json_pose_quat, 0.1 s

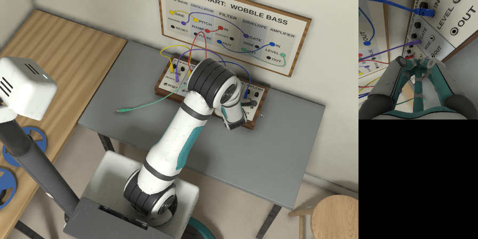R 608 -24 928, 64 37 -67, -75 50 -43, 3, tips 0 -12 146, 7 -5 145, 5 6 144, -5 7 144, -16 4 147. Base. Camera -238 -257 2347, 43 22 -88, 41 -91 -3
{"arm": {"position": [0.608, -0.024, 0.928], "rotation": [0.405, -0.498, 0.766, -0.020], "gripper": 0.003, "thumb": [0.000, -0.012, 0.146], "index": [0.007, -0.005, 0.145], "middle": [0.005, 0.006, 0.144], "ring": [-0.005, 0.007, 0.144], "little": [-0.016, 0.004, 0.147]}, "base": [0.000, 0.000, 0.000]}

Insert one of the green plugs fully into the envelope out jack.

{"arm": {"position": [0.609, -0.024, 0.922], "rotation": [0.403, -0.486, 0.776, -0.017], "gripper": 0.005, "thumb": [0.001, 0.006, 0.134], "index": [-0.013, 0.004, 0.129], "middle": [-0.008, -0.010, 0.130], "ring": [0.007, -0.010, 0.129], "little": [0.013, -0.001, 0.130]}}
